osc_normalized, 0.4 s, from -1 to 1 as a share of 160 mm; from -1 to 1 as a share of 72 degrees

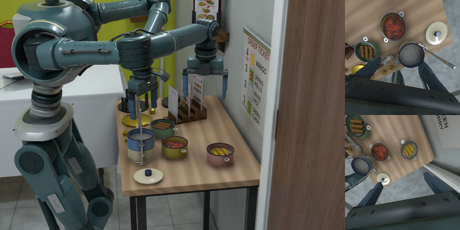R 519 -120 272, 0 1 -100, 99 -13 0, 110. L 312 -17 170, 1 0 -100, -53 -85 0, 110. Base. Camera 463 -1502 812, -3 91 -41, 100 3 -1

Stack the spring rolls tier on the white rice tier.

[0.000, 0.000, 0.000, 0.000, 0.000, 0.000, -1.00, 0.172, 0.473, -0.086, -0.002, 0.000, 0.217, -1.00, 0.000, 0.000, 0.000]
